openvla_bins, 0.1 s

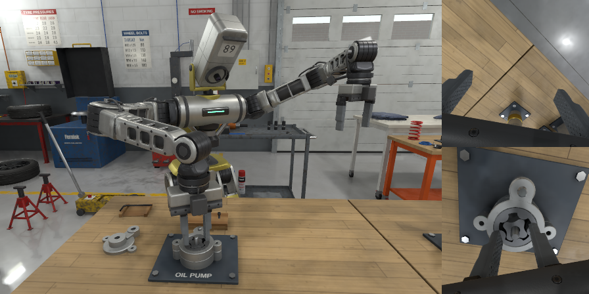R -55 202 549, 1 97 25, 94 -9 32, 37. L 405 -68 743, 1 97 26, 89 -12 43, 110. Base. Camera 404, -1 -97 -26

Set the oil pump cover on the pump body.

127 122 127 128 128 128 93 128 128 128 128 128 128 255 128 128 128
